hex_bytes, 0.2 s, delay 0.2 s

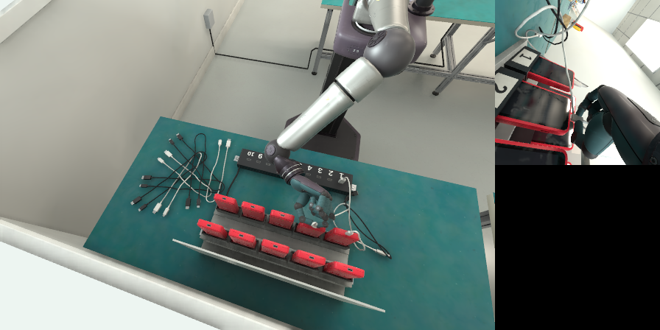R 138 595 117, -14 11 -98, 96 -24 -17, 0, tips 15 36 105, 18 56 109, 7 45 63, -10 43 56, -22 42 51. Base. Camera 754, -5 89 45, 100 6 0

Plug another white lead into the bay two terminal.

7FB7EE7EC8A0795830FED800800800800800800800800800800800800800800800800800800
